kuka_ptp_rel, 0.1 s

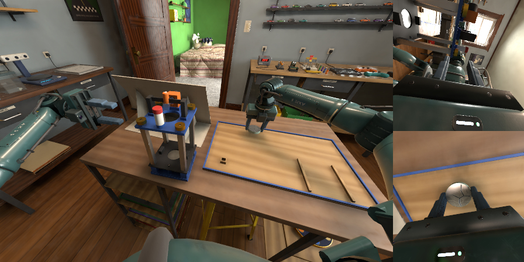R joints 83 57 -82 77 -101 85 -133, 554 -407 49, 15 -7 -99, -44 -90 0, 57. L joints 65 33 -45 63 -31 99 -165, 491 129 236, -45 -89 0, -1 0 100, 42. Torso joints 273. Base. Head -13 38. Camera 113 -20 434, 77 -18 -61, -23 -97 0

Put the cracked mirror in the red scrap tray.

R: PTP_REL {A1 0.06, A2 0.00, A3 0.04, A4 0.10, A5 0.01, A6 0.11, A7 0.09}
R: GRIP(47.2)
